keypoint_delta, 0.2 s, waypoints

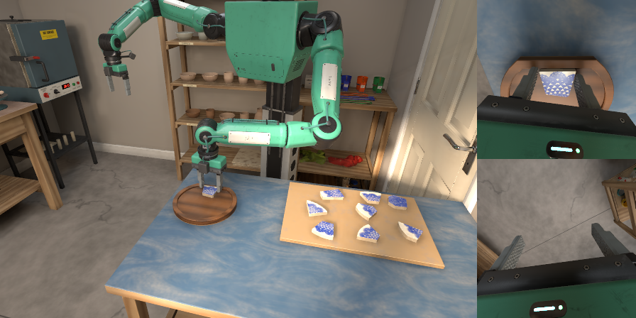R -551 372 1336, 0 100 0, 83 0 -56, 110. L -102 580 857, 0 100 0, 91 0 -41, 59. Base. Camera 611, 0 48 88, 100 1 0

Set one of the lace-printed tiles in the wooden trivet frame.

R500500500500500500500500500 L500500500522500491479500511 B500500500
